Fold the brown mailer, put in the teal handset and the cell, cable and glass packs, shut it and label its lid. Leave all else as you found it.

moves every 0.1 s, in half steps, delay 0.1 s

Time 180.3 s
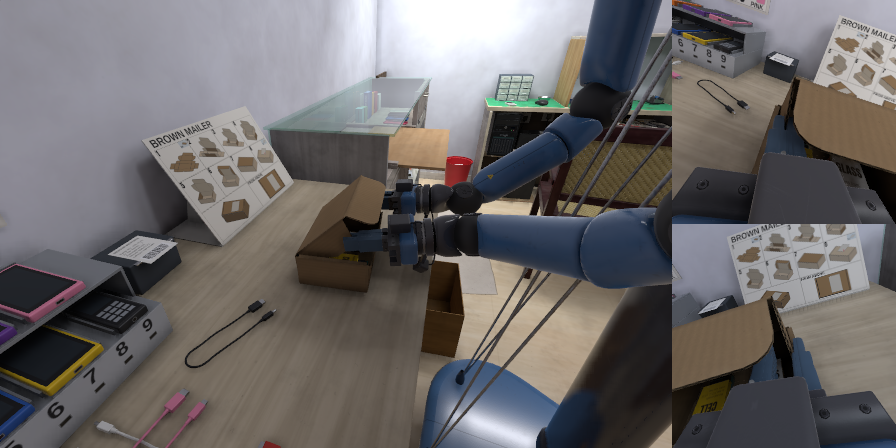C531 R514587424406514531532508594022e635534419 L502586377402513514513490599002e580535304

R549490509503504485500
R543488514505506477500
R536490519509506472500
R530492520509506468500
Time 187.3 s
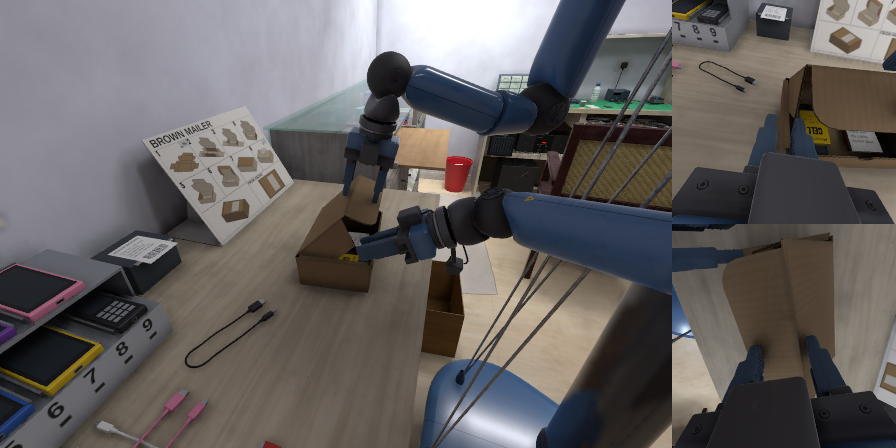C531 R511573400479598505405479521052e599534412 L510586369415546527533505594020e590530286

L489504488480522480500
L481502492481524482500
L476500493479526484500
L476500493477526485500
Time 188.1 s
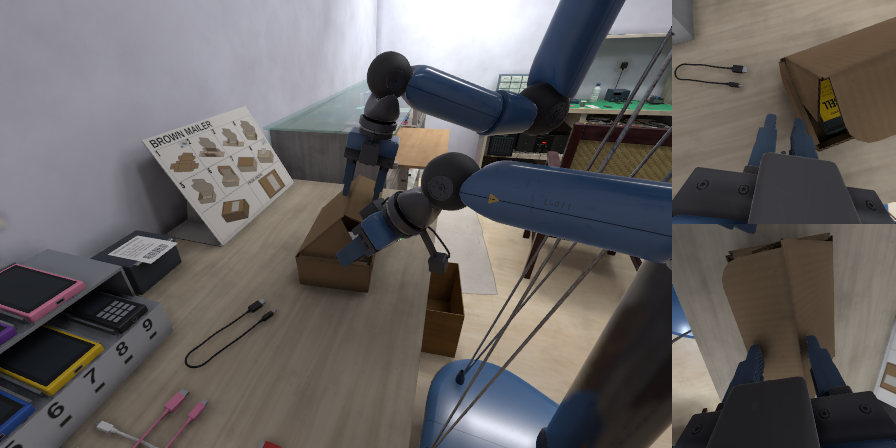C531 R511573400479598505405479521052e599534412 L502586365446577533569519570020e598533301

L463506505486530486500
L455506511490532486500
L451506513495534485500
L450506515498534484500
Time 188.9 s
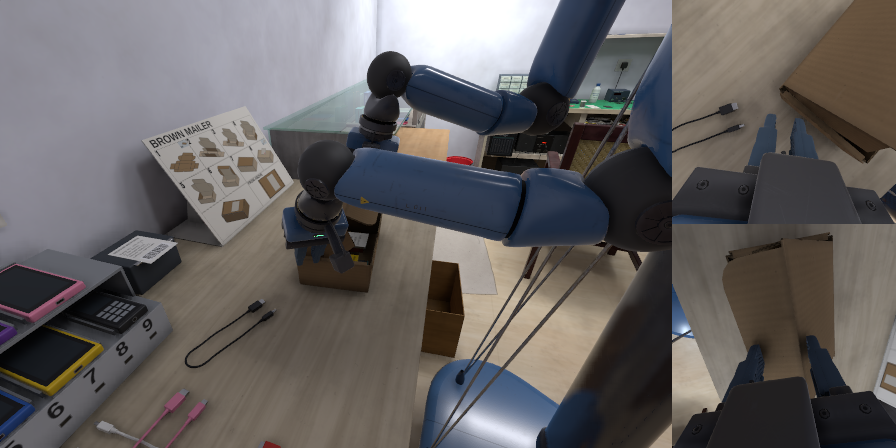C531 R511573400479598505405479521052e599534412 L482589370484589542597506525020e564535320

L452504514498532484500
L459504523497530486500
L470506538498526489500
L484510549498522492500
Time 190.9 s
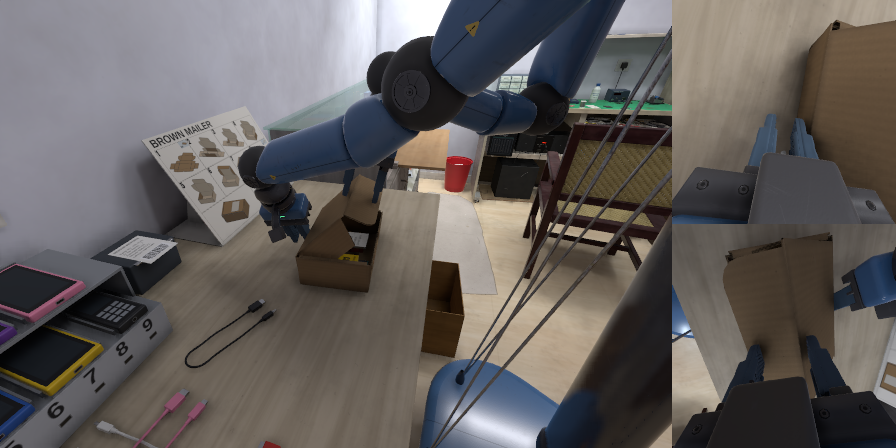C531 R511573400479598505405479521052e599534412 L478602407522590539597486479020e526513347

R494502498502500511500
R497506498502500511500
R498508499502500511500
R498512499502500511500 L500500500
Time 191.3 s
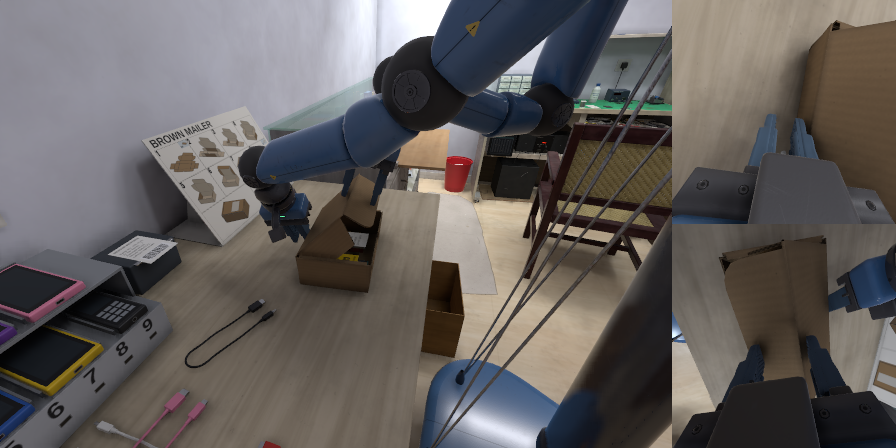C531 R510574400472596506406472520052e602535412 L478602407522590539597486479020e526513347

R501514498502500511500
R501516498502500511500
R500516500502500511500
R499516502502500511500
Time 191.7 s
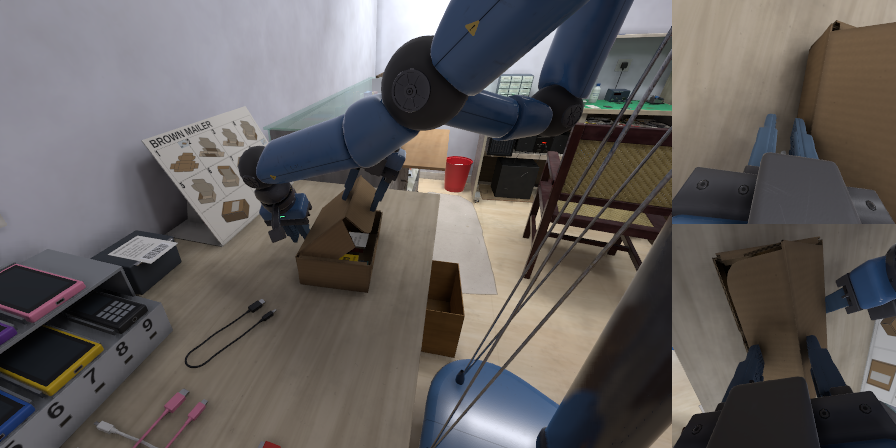C531 R510577399464593508409463520052e607535413 L478602407522590539597486479019e526513347

R499516502503500509500
R500516500503500509500
R500518500502498511500
R500518500502500511500
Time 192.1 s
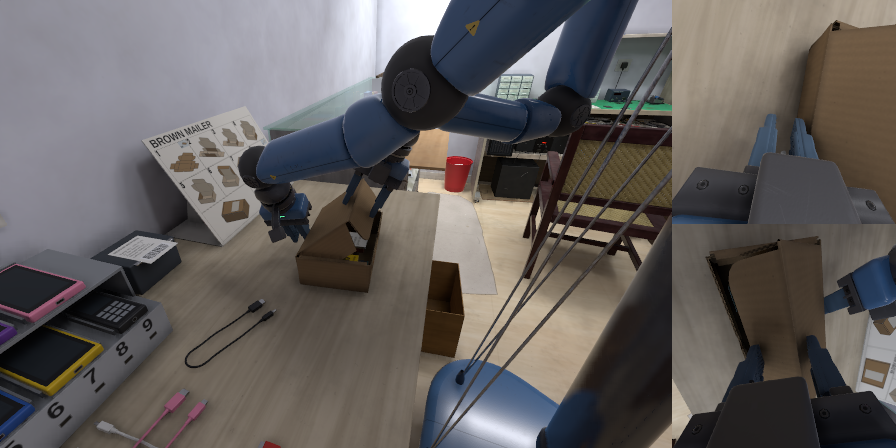C531 R510581399456589509413455518052e612536414 L478602407522590539597486479019e526513347

R497518501501500510500
R497512501501500506500
hold
hold
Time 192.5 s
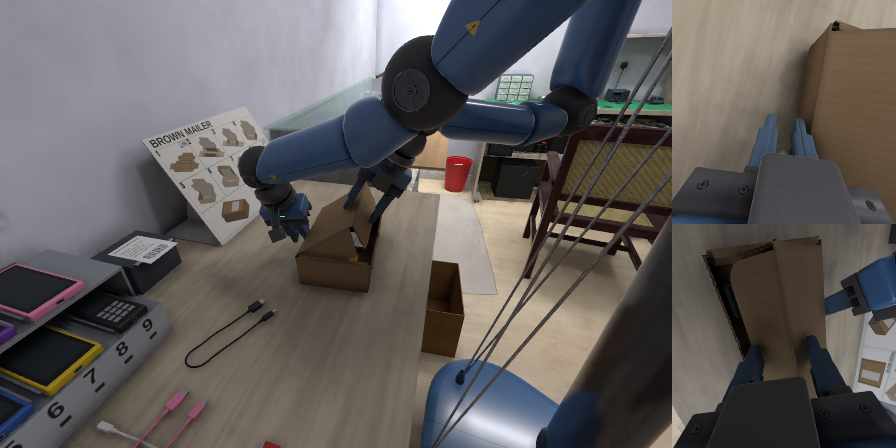C531 R510583399452587510415451518052e615536415 L478602407522590539597486479019e526513347

R499508502501500503494
R500512500
R502516501501500503493
R504518501
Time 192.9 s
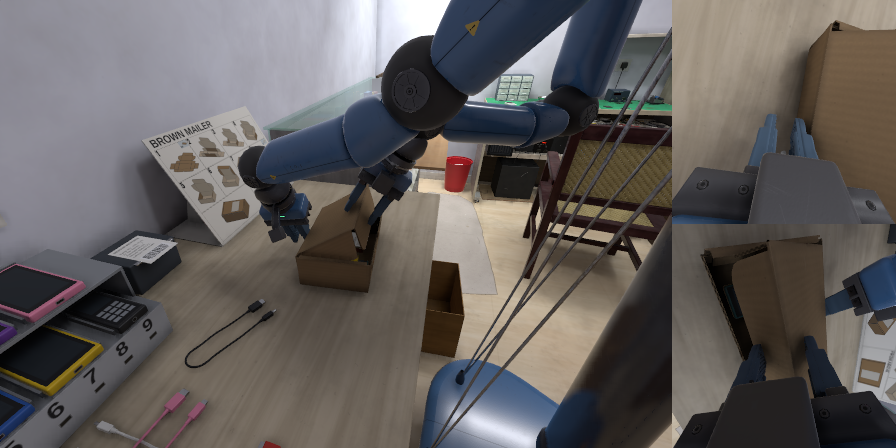C531 R510585399450586511416449518046e616536415 L478602407522590539597486479019e526513347

R502520501
R502522501
R502522501
R500522500
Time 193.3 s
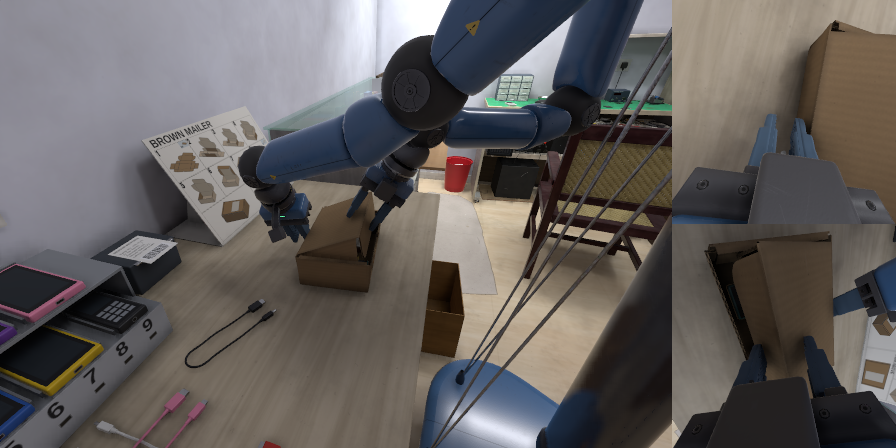C531 R511588399450586511416449518046e617536415 L478602407522590539597486479019e526513347

R500514500
hold
hold
R500502500497500486500
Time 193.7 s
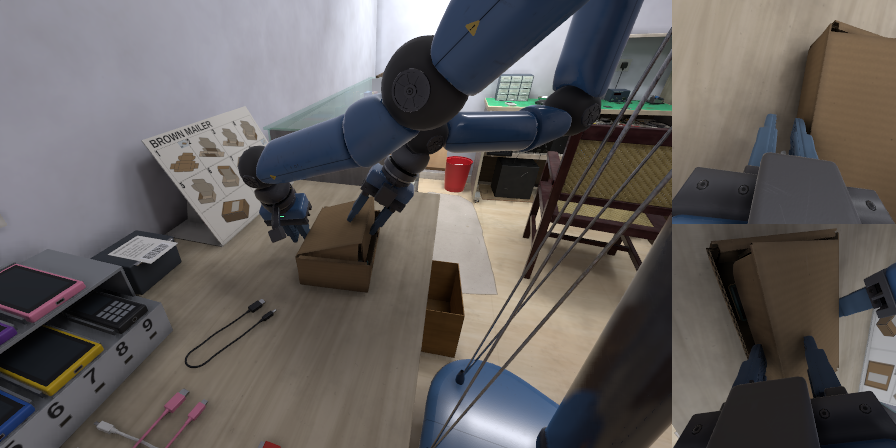C531 R511590399450586511416449518046e617536415 L478602407522590539597486479019e526513347

R503502499495500471500
R503502499493500467500
R501502498492500466500
R503502499493500464500
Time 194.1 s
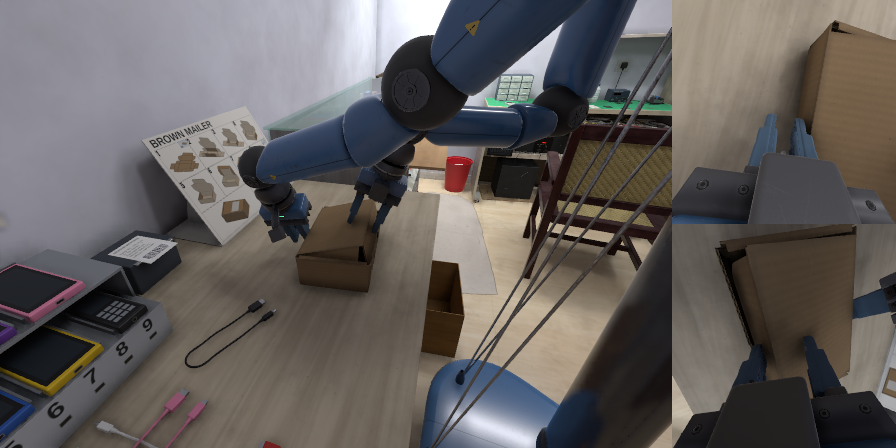C531 R512591399468595507408467520046e610536414 L478602407522590539597486479019e526513347

R503504499494500465500
R504508501493500467500
R504508501492500466500
R503510499494500470500
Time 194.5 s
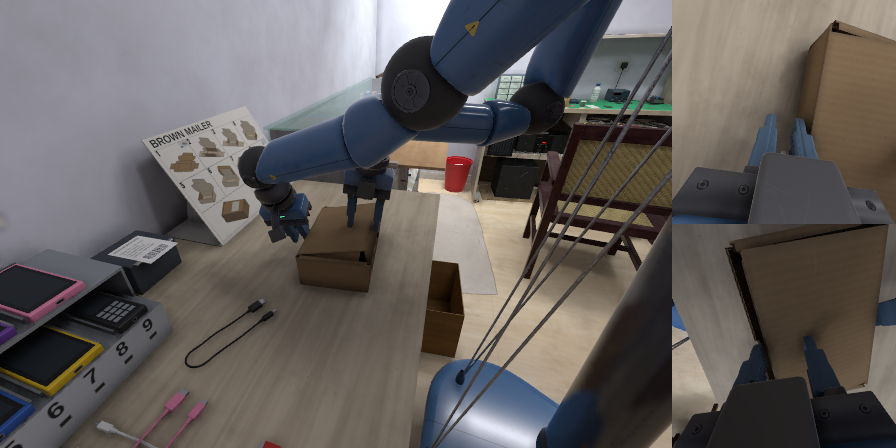C531 R513591399493600501402493521046e597534412 L478602407522590539597486479020e526513347

R502512501495500475500
R500514500496500481500
R501514498497500486500
R500510500
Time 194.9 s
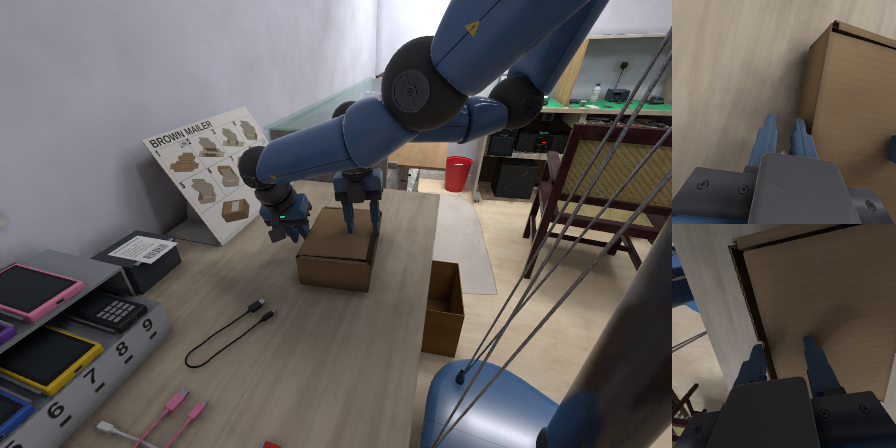C531 R513594399511599497403511521045e586531411 L478602407522590539597486479020e526513347

R500508500
hold
hold
R499482504 L490480493
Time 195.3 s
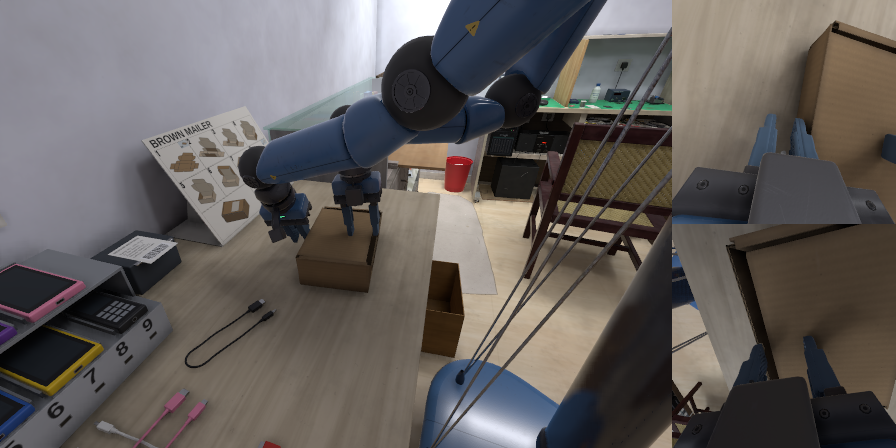C531 R513595399512599497403513521045e584530411 L478602407522590539597486479020e526513347

R501460510501500503500 L478460486
R498454521502500508500 L473456480501500506500
R500458529502500511500 L473458475500498512500
R500462536502500516500 L474460471500498519500
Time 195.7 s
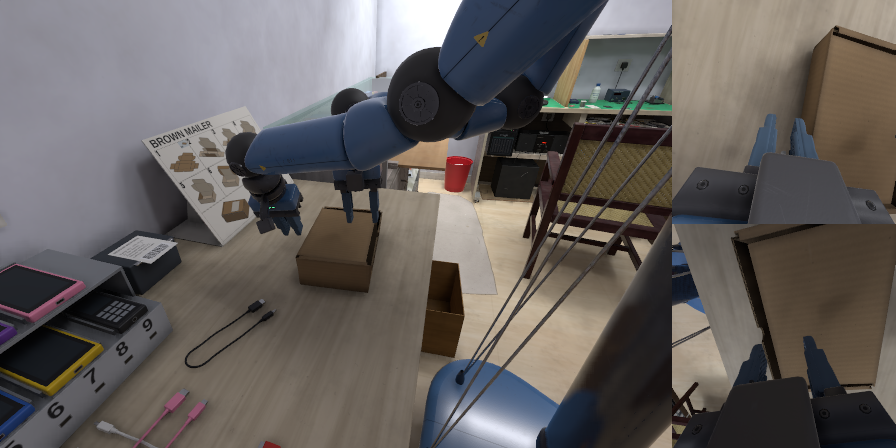C531 R513587402508600498403509521045e587531412 L473594404519590539597489479020e527516344

R499464542502500518500 L470462469501496524500
R500466543503500517500 L469464470501496524500
R501466542503500517500 L469464470500496526500
R500468540503500517500 L468464469501496527500
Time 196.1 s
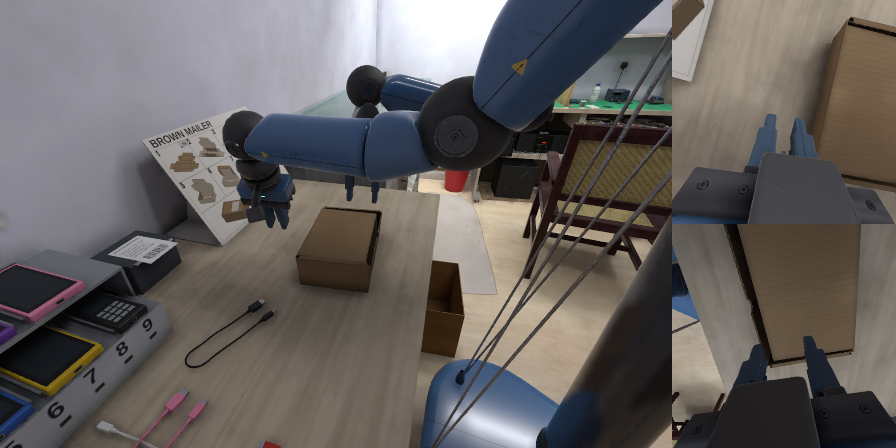C531 R513579411495600500402495521045e593533414 L466585397501592540598506482020e535523338

R499470542503500517500 L464466471501498527500
R495472544503500514500 L457478496507502529500
R491472547501500513500 L451492523516504530500
R490472548502500511500 L450496532517506533500
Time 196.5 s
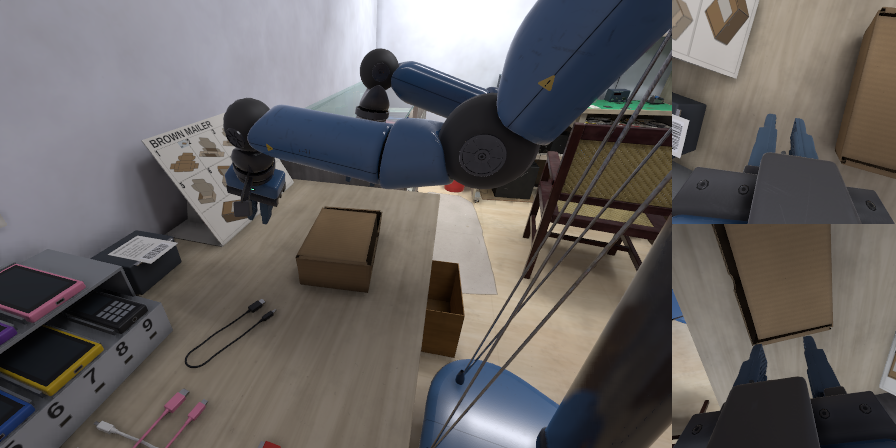C531 R512572422482598501404482520045e599534417 L456580395479587546594531483020e540526333

R490470548502500511500 L449496531516506534500
R489470546502500511500 L449492526514504533500
R492470545502500511500 L448486521514500533500
R493468543502500511500 L450484515513498535500
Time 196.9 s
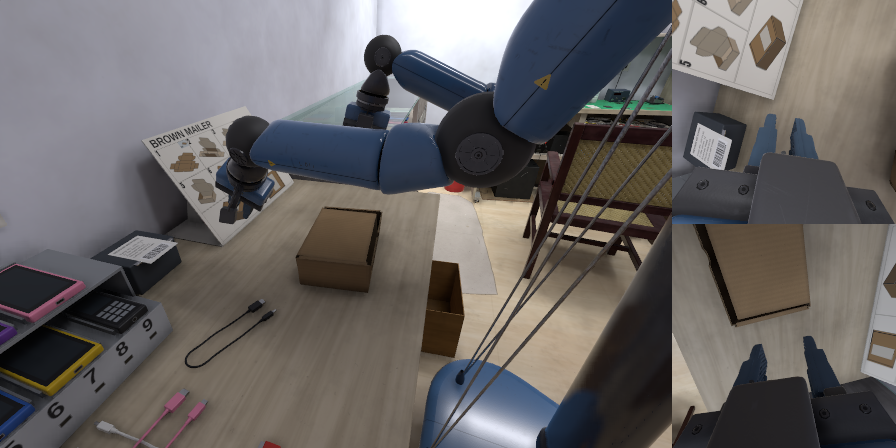C531 R510565433474596503406474520045e599534418 L445578401461573555582555485020e539526334

R496468543502500511500 L454484508510498535500
R496470543502500511500 L456482505508496534500
R495472540502500508500 L457482500508494534500
R495482526501500506500 L457480496506492535500
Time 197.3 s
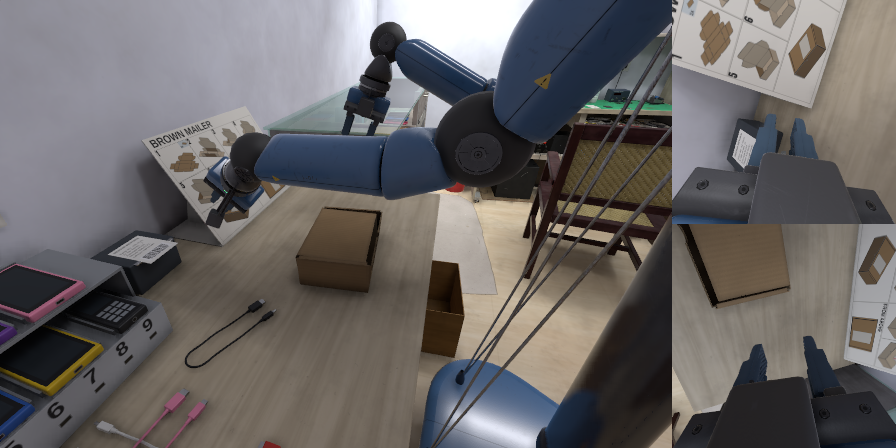C531 R509559441467594504408467519045e599534420 L436575402444559559567573491020e539526334

L460480488503490535500
L463478480501488534500
L463478473501486532500
L466476468498484532500
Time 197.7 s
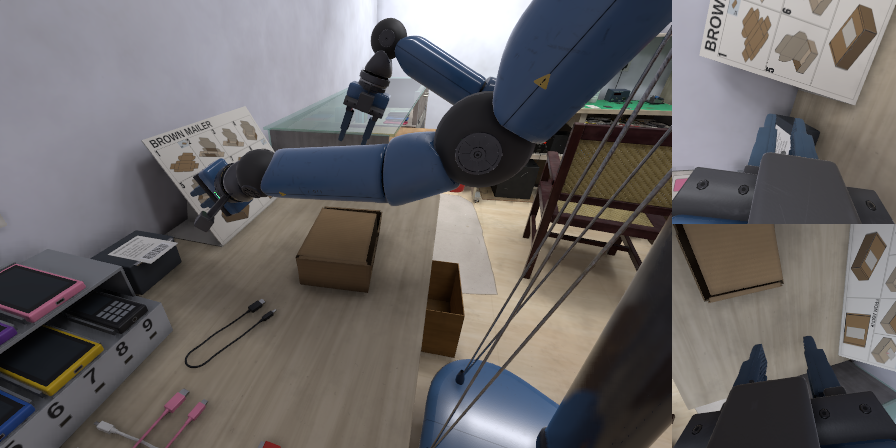C531 R508558443465594504408465519045e599534421 L425570399425538554544590498020e539526334

L470474466498482532500
L479480470498484525500
L484484473497486519500
L485486471495486518500
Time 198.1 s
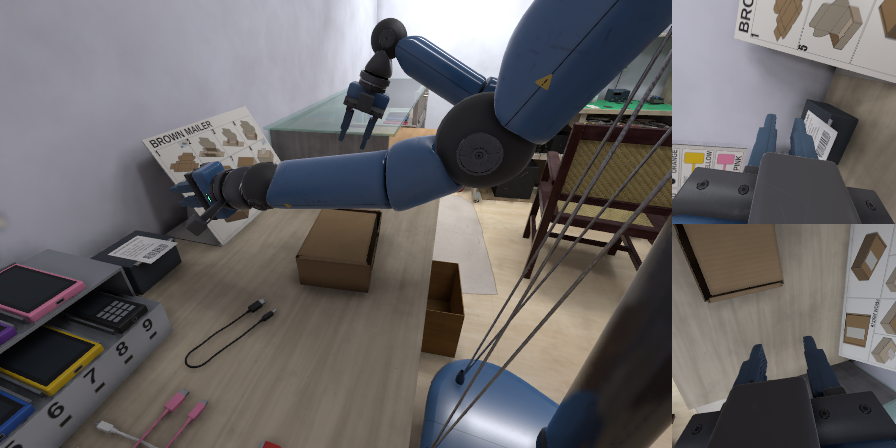C531 R508558443465594504408465519045e599534421 L420565392414524545527596500020e539526334

L485484461494482520500
L483482453492478523500
L488488463493482517500
L495494485499492509500
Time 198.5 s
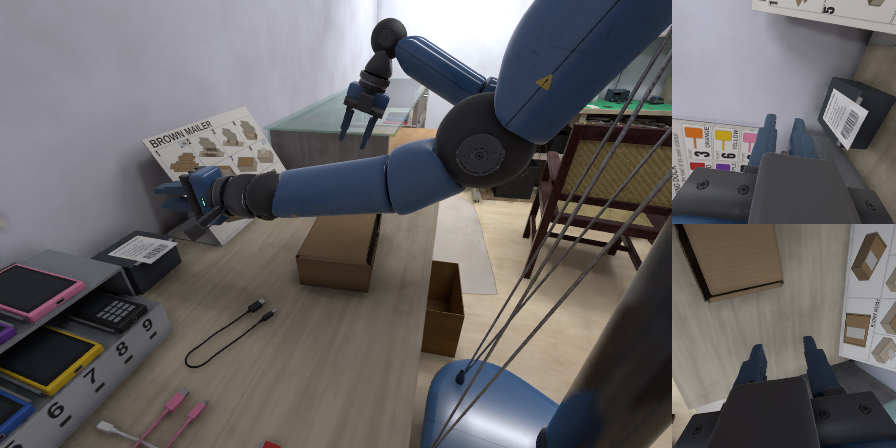C531 R509558443465594504408465519045e599534421 L417562383405511530510599497020e539526334

hold
hold
hold
R500504500 L500504500
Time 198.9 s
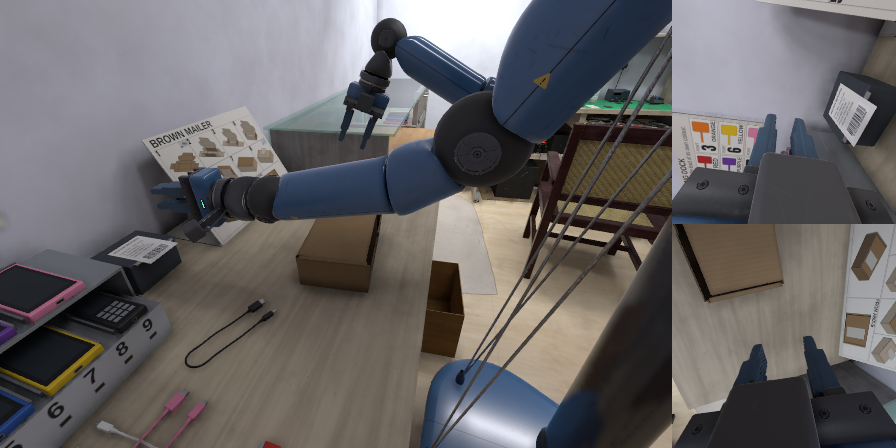C531 R508558443465594504408465519045e599534421 L417562383405509530509600498020e539526334

R500516500e500516500 L500514500e500516500
R501530498e500532500 L500528500e503534499
R500540500e500542500 L500542500e500542500
R500548500e503542499 L500550500e496538502
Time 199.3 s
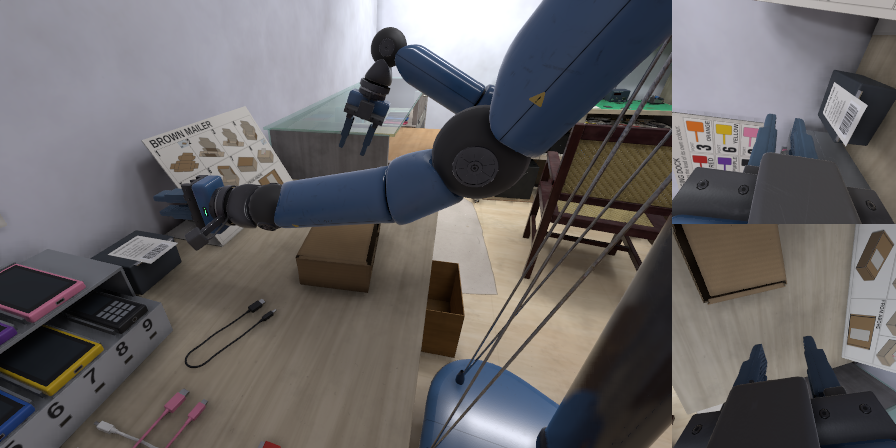C531 R509564443465594504408465519045e599540421 L417568383405509530509600498020e539531334

R500548500e503542499 L500550500e494538501
R500546500e503542499 L500544500e497538501
R502542501e500540500 L500540500e499540502
R502538501e500540500 L500538500e500540500
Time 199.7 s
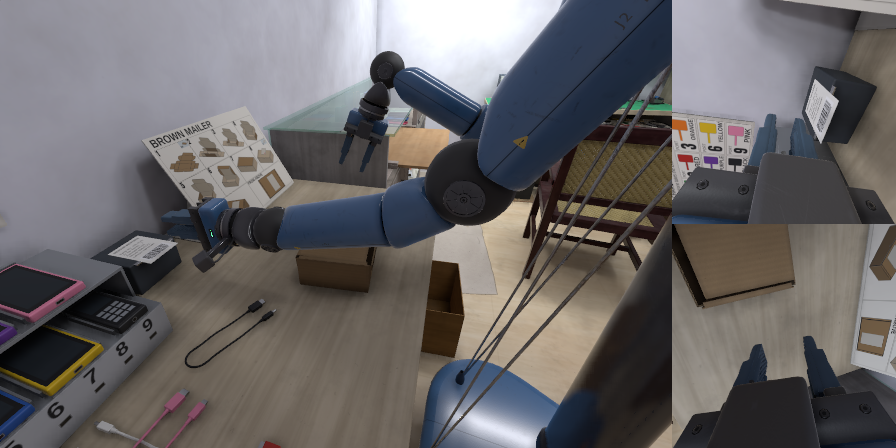C531 R508574443465594504408465519045e599547420 L417578383405509530509600498020e538538334

R501536498e500540500 L500536500e501540498
R500538500e500540500 L500538500e501540498
R500538500e500540500 L500538500e501540498
R500538500e500540500 L500540500e500540500
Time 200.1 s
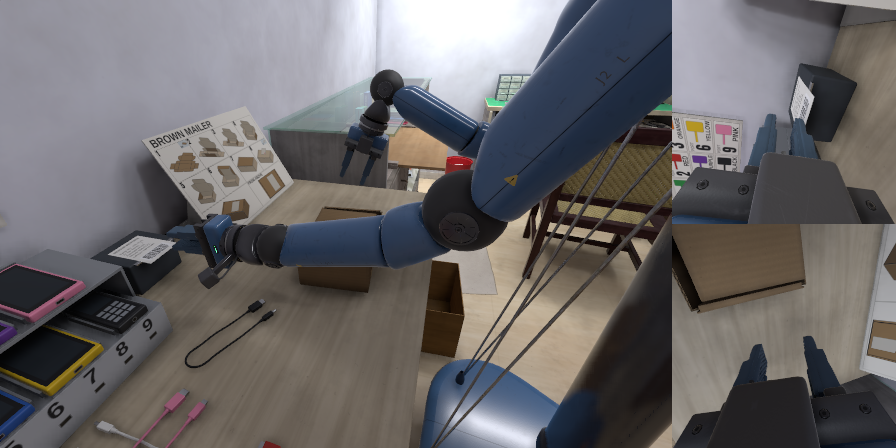C531 R509584443465594504408465519045e600558420 L417587383405509530509600498020e538549334

R500536500e498540499 L500538500e501540498
R500530500e494540501 L500528500e507544497
R500516500e494526501 L501516498e507532497
L501504498
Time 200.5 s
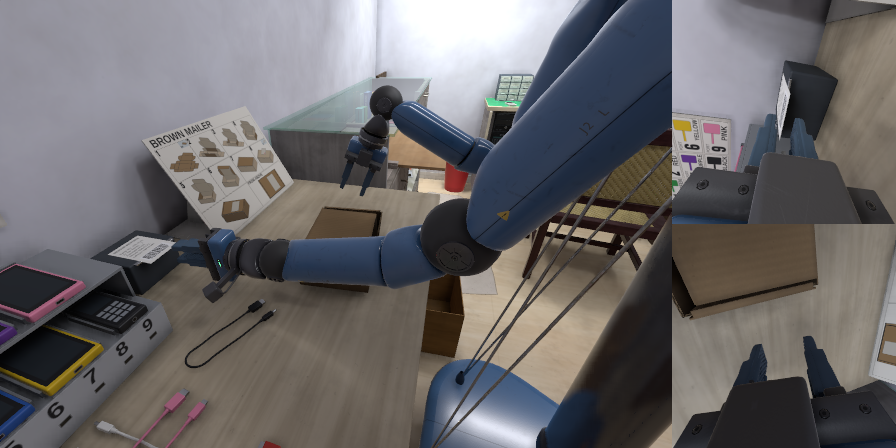C531 R508590443465594504408465519045e599566421 L416594383405509530509600498020e539558334

hold
hold
hold
hold
L482502505
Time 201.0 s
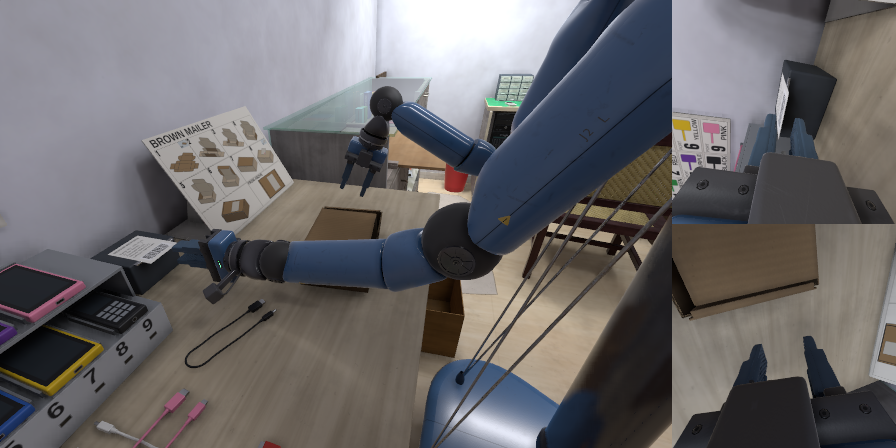C531 R509590443465594504408465519045e599566421 L417594383405509530509600498020e539558334

L466504511
L462502511
R500500500 L464504507
L471502507
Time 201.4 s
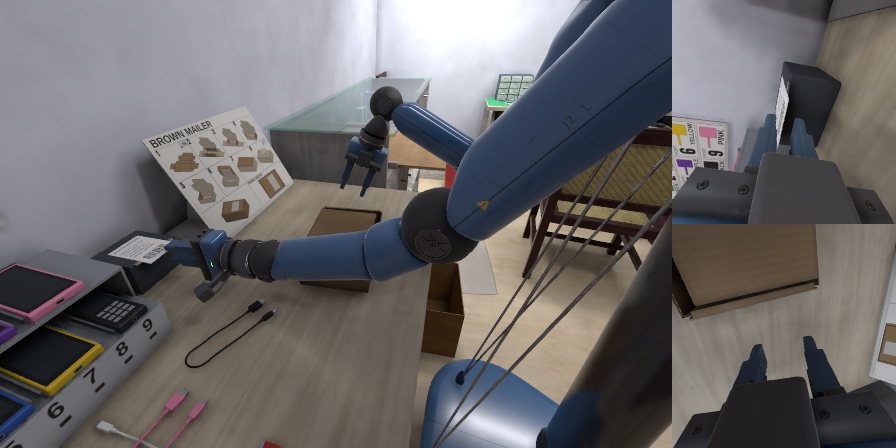C531 R508590443465594504408465519045e599566421 L410595385405509530509600498020e528550338

L478502507
L487502506
L493498503
L497500501
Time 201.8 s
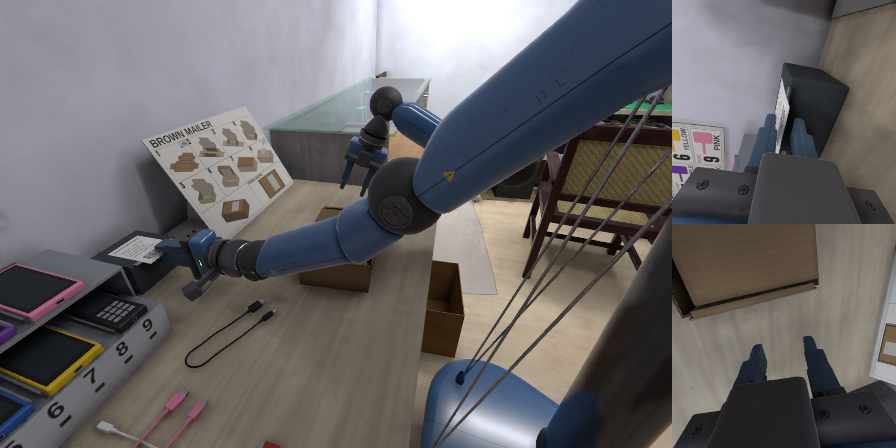C531 R509590443465594504408465519045e599566421 L406595386405509530509600498020e521544341

hold
hold
hold
L499498502500500500480
